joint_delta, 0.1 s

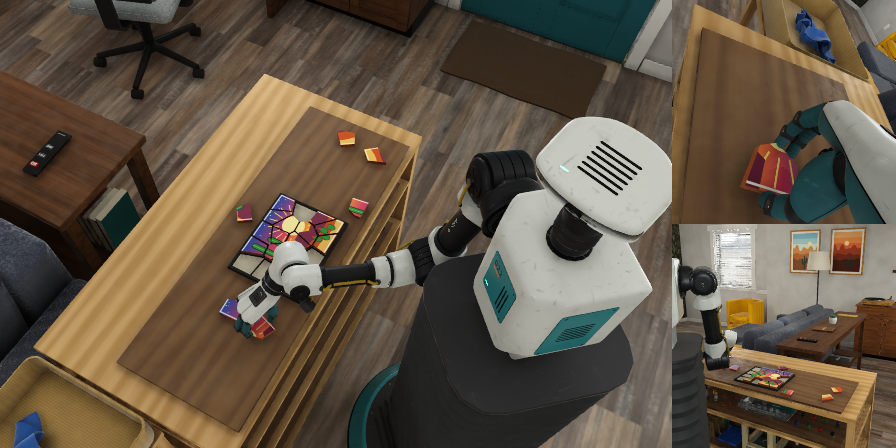R joints 6 5 92 20 -63 -24, 481 -223 65, 3 1 -100, 93 36 3, 43, tips 15 16 124, 23 75 125, 6 72 125, -10 40 58, -21 41 53. Torso joints 449. Base. Camera 442 377 1428, -13 -52 -84, -98 21 2

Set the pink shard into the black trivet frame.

R475569547576481500486t501512498i499494499m500495499r500501499l500501498 B500500500
